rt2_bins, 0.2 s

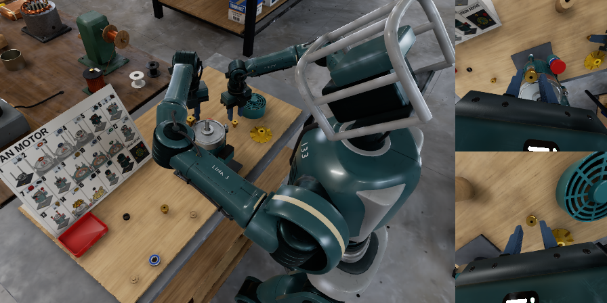R 512 -267 77, 0 0 -100, -34 -94 0, 35. L 530 -29 234, 1 0 -100, -54 -84 0, 33. Base. Camera -4 547 979, 36 -54 -76, -81 -58 3

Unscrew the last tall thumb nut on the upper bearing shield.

0 128 128 128 128 128 128 173 128 128 128 128 128 151 254 128 128 128
